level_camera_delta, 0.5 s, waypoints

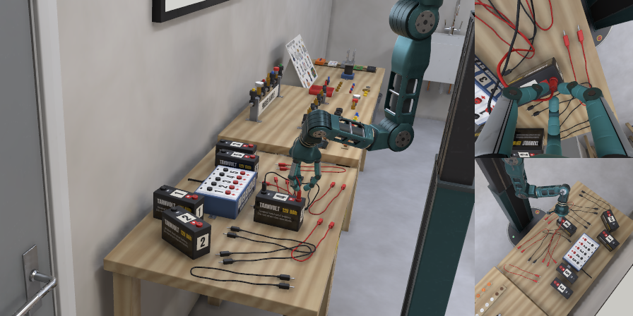R 247 738 1546, -1 100 0, 23 0 -97, 18, tips 0 -18 152, 14 8 152, -15 9 152. Base. Camera 888, 3 39 92, 100 -6 0

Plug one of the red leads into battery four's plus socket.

R500471500500500500509t500497500i504503500m496502500 B500500500
